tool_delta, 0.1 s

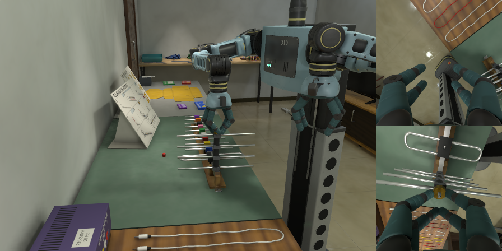R 99 363 994, 2 100 -8, 96 0 27, 17, tips 18 -16 130, 19 17 131, -19 5 127, -19 -5 127. L 324 266 747, 2 100 0, -82 1 57, 50, tips 19 33 131, 19 -33 131, -19 -33 131, -19 33 131. Base. Camera 579, 0 33 94, 100 1 0

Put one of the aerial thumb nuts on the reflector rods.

R504488500506501578485t500519492i500470485m500485491r500516491 L500500500500500500499t500501500i500500500m500500500r500500500 B500500500
